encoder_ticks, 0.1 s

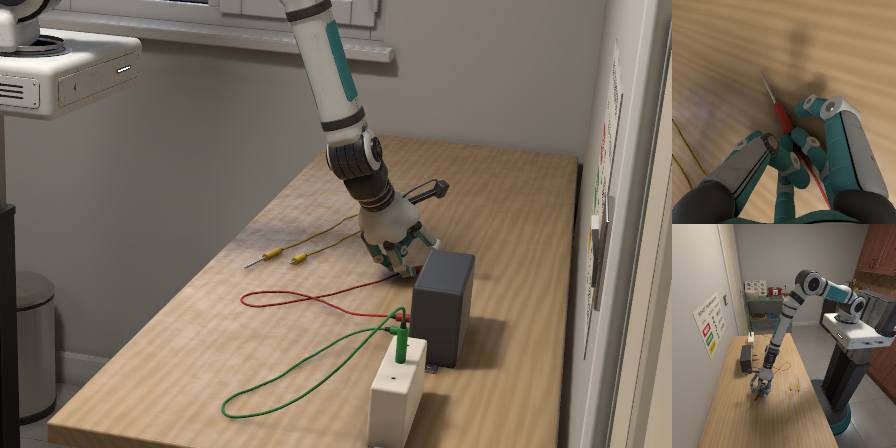R joints -13 62 97 107 25 35, 646 234 27, 34 48 -81, -47 -66 -59, 27, tips 0 28 100, 33 -11 147, 9 16 149, -8 16 149, -33 -11 147. Torso joints 857. Camera 904 -1525 658, -21 93 -31, 97 24 6
1905,2755,3152,3265,2328,2451,27,0,28,100,33,-11,147,9,16,149,-8,16,149,-33,-11,147,857

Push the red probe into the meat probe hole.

1904,2720,3172,3235,2323,2484,23,0,28,100,33,-10,146,4,13,147,-3,11,146,-33,-11,147,857
